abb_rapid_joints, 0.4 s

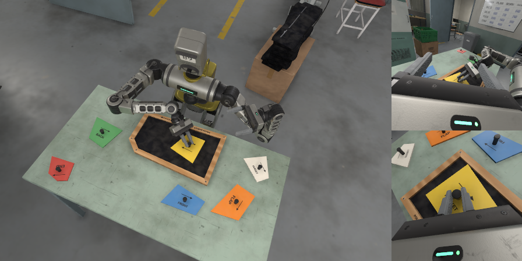R joints 87 18 -83 128 -127 67 56, 340 115 96, 38 64 -67, 86 -51 1, 21. L joints 10 55 62 130 -55 81 -6, 280 296 328, 62 -78 -7, -78 -62 -3, 110. Torso joints 282. Base. Camera 966 324 1293, -51 -15 -85, -38 92 7
T_ROB_R: MoveAbsJ [87.1,17.5,-83.1,127.6,-127.2,67.1,56.4], vmax, fine, tool0;
T_ROB_R: g_MoveTo 20.7;
T_ROB_L: MoveAbsJ [10.4,54.7,61.6,129.5,-55.3,81.2,-5.8], vmax, fine, tool0;
T_ROB_L: g_MoveTo 110.0;
Set_torso [282.1];
Set_base [0.0,0.0,0.0];

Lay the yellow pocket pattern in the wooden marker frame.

T_ROB_R: MoveAbsJ [84.0,2.3,-87.5,125.5,-136.2,71.6,64.5], vmax, fine, tool0;
T_ROB_R: g_MoveTo 0.0;
T_ROB_L: MoveAbsJ [9.9,53.3,61.8,130.2,-55.6,81.7,-6.3], vmax, fine, tool0;
Set_torso [288.6];
Set_base [-0.1,0.0,0.0];
